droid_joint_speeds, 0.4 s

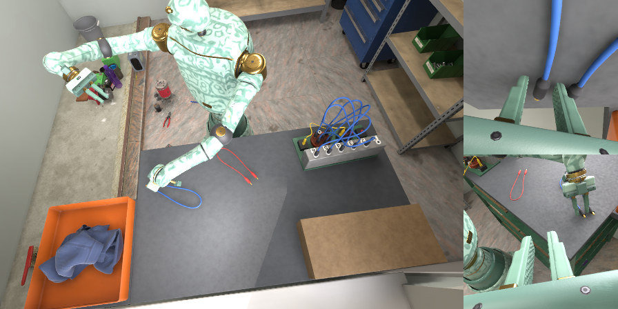R joints 85 61 -50 89 -81 105 -87, 489 -251 311, 1 84 -54, 100 -1 0, 18. L joints 82 7 -78 40 -102 78 98, 639 14 15, 5 -52 -85, 100 8 0, 31. Torso joints 314. Base. Camera 754 586 1028, -36 -28 -89, -50 86 -7

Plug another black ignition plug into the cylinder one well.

[0.00, 0.00, 0.00, -0.01, 0.00, 0.00, -0.01, 0.55, 0.01, 0.01, 0.00, 0.02, 0.00, 0.00, 0.01, 1.00, 0.000, 0.000, 0.000, 0.000]
